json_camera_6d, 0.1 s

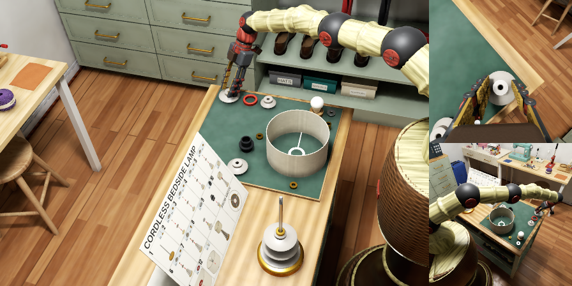R 56 -214 1963, -27 80 54, -55 -59 59, 48. Base. Camera 1383, -9 -66 -75
{"arm": {"position": [0.056, -0.214, 1.963], "rotation": [-0.792, 0.136, -0.594, -0.547, -0.590, 0.594], "gripper": 0.048}, "base": [0.000, 0.000, 0.000]}

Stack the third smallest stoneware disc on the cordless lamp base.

{"arm": {"position": [0.056, -0.214, 1.963], "rotation": [-0.792, 0.136, -0.595, -0.547, -0.591, 0.593], "gripper": 0.024}, "base": [0.000, 0.000, 0.000]}
